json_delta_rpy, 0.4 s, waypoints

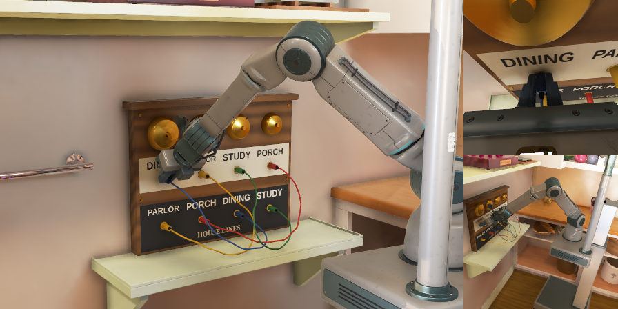R 652 369 202, 80 10 -59, 12 -99 -1, 13. Base. Camera -912 962 551, 88 -44 -17, -45 -90 0

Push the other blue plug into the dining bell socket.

{"arm": {"position": {"x": -3.1, "y": -1.8, "z": 0.7}, "rotation": {"roll": -0.1, "pitch": -0.2, "yaw": -0.3}, "grip": 0.26}}
